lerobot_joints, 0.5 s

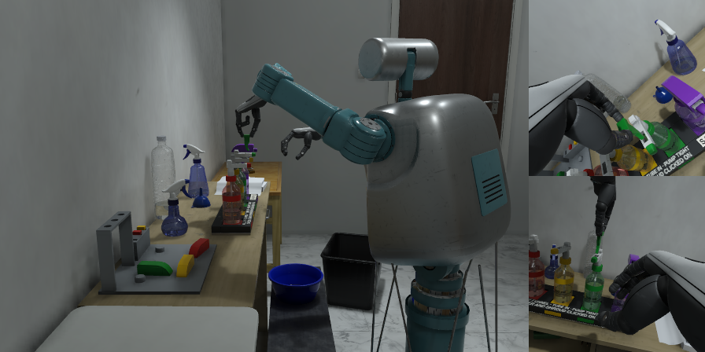R joints 68 32 -41 105 73 -55 27, 578 -28 950, -4 64 -77, 81 47 35, 32, tips 15 24 124, 21 70 125, 4 71 125. L joints 133 12 -105 70 80 -96 94, 651 125 1033, 1 3 -100, -75 -66 -3, 7, tips 16 -32 124, 16 -63 125, 6 -45 63. Torso joints 170. Base. Camera -521 1212 1225, 69 -69 -21, -71 -71 -2
{"right_j1.pos": 67.9, "right_j2.pos": 32.4, "right_j3.pos": -40.7, "right_j4.pos": 105.1, "right_j5.pos": 72.9, "right_j6.pos": -55.1, "right_j7.pos": 26.7, "right_grip.pos": 33, "right_thumb_x.pos": 15.1, "right_thumb_y.pos": 23.5, "right_thumb_z.pos": 124.2, "right_index_x.pos": 21.4, "right_index_y.pos": 69.8, "right_index_z.pos": 125.4, "right_middle_x.pos": 4.0, "right_middle_y.pos": 70.7, "right_middle_z.pos": 125.5, "left_j1.pos": 133.5, "left_j2.pos": 11.8, "left_j3.pos": -105.2, "left_j4.pos": 70.3, "left_j5.pos": 80.4, "left_j6.pos": -96.1, "left_j7.pos": 93.6, "left_grip.pos": 8, "left_thumb_x.pos": 15.8, "left_thumb_y.pos": -31.9, "left_thumb_z.pos": 123.6, "left_index_x.pos": 15.5, "left_index_y.pos": -63.3, "left_index_z.pos": 125.2, "left_middle_x.pos": 6.4, "left_middle_y.pos": -45.1, "left_middle_z.pos": 63.0, "t1.pos": 170.3, "forward.pos": 0.0, "left.pos": 0.0, "turn_left.pos": 0.0}

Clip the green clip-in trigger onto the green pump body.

{"right_j1.pos": 67.9, "right_j2.pos": 32.4, "right_j3.pos": -40.7, "right_j4.pos": 105.1, "right_j5.pos": 72.9, "right_j6.pos": -55.2, "right_j7.pos": 26.7, "right_grip.pos": 33, "right_thumb_x.pos": 15.0, "right_thumb_y.pos": 23.4, "right_thumb_z.pos": 124.2, "right_index_x.pos": 21.4, "right_index_y.pos": 70.0, "right_index_z.pos": 125.4, "right_middle_x.pos": 4.0, "right_middle_y.pos": 70.7, "right_middle_z.pos": 125.4, "left_j1.pos": 130.8, "left_j2.pos": 12.7, "left_j3.pos": -107.7, "left_j4.pos": 74.9, "left_j5.pos": 78.4, "left_j6.pos": -93.4, "left_j7.pos": 98.4, "left_grip.pos": 0, "left_thumb_x.pos": 17.3, "left_thumb_y.pos": -45.6, "left_thumb_z.pos": 119.1, "left_index_x.pos": 17.0, "left_index_y.pos": -50.1, "left_index_z.pos": 120.8, "left_middle_x.pos": 6.4, "left_middle_y.pos": -45.1, "left_middle_z.pos": 63.0, "t1.pos": 169.9, "forward.pos": 0.0, "left.pos": 0.0, "turn_left.pos": 0.0}
